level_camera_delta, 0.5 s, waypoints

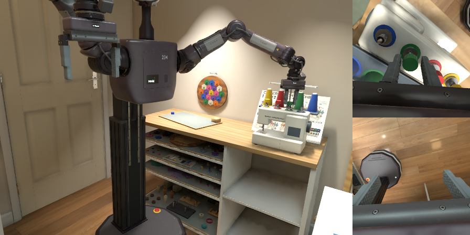R -199 50 592, 0 100 0, -71 0 -71, 110. L 620 232 1281, 0 100 0, -100 0 8, 34. Base. Camera 1251, 1 25 97, 100 -3 0

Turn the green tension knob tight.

R500500500500500500500 L500500500500379499500 B500500500
